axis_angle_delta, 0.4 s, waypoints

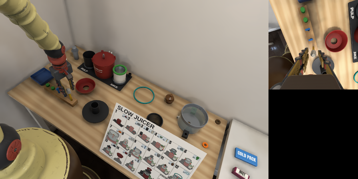R 446 131 134, -1 0 -100, 93 -37 -1, 38. Base. Camera 8 -369 904, 61 17 -78, 37 -92 9

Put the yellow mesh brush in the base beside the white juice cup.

position: 0.0 0.0 0.0; rotation: 0.53 -0.85 -0.05 0.1; gripper: 1.0
base: 0.0 0.0 0.0
